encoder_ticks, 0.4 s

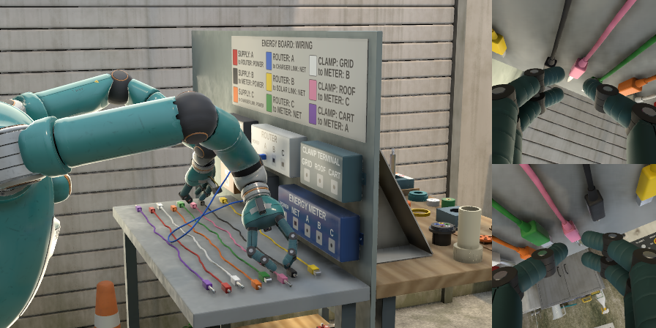R joints 120 46 -113 84 85 -94 80, 564 -283 36, 4 -67 -74, 93 -25 27, 13, tips 0 -15 144, 12 15 145, -12 15 146. L joints 119 52 -115 85 83 -92 77, 568 330 37, 4 67 -74, -93 -25 -27, 18, tips 0 18 145, 12 -17 146, -12 -17 146. Torso joints 424. Base. Camera 27 -1535 510, 34 92 -19, 94 -35 -1
3409,2575,767,3001,3017,974,2959,13,0,-15,144,12,15,145,-12,15,146,3408,2637,744,3015,2990,1001,2923,18,0,18,145,12,-17,146,-12,-17,146,424,0,0,2048

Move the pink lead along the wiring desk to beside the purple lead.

3385,2574,762,2994,3000,992,2963,15,0,-17,145,12,16,147,-12,15,147,3384,2635,741,3009,2975,1018,2929,20,0,19,146,12,-18,147,-12,-18,147,424,0,0,2048
